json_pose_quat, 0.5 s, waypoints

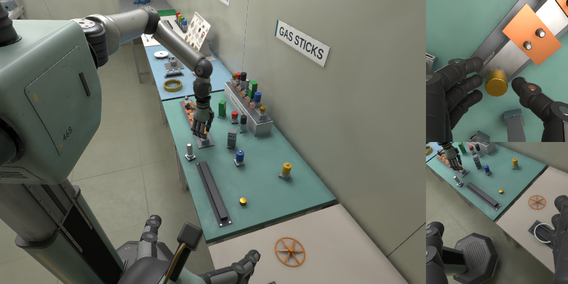R 422 -273 462, 25 77 -58, 91 -39 -13, 126, tips 0 -75 145, 23 74 147, 0 74 147, -23 74 147. L 375 460 70, 0 -1 -100, 53 85 -1, 35, tips 0 27 145, 23 -25 147, 0 -25 147, -23 -25 147. Base. Camera 450 -425 798, -3 75 -67, 100 4 0
{"right": {"position": [0.422, -0.273, 0.462], "rotation": [0.297, -0.757, -0.465, -0.348], "gripper": 0.126, "thumb": [0.000, -0.075, 0.145], "index": [0.023, 0.074, 0.147], "middle": [0.000, 0.074, 0.147], "ring": [-0.023, 0.074, 0.147]}, "left": {"position": [0.375, 0.460, 0.070], "rotation": [0.004, 0.276, 0.961, -0.004], "gripper": 0.035, "thumb": [0.000, 0.027, 0.145], "index": [0.023, -0.025, 0.147], "middle": [0.000, -0.025, 0.147], "ring": [-0.023, -0.025, 0.147]}, "base": [0.000, 0.000, 0.000]}

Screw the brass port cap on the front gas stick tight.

{"right": {"rotation": [0.298, -0.757, -0.465, -0.349]}, "left": {"rotation": [0.001, -0.273, 0.962, -0.005], "gripper": 0.034, "thumb": [0.000, 0.027, 0.146]}}
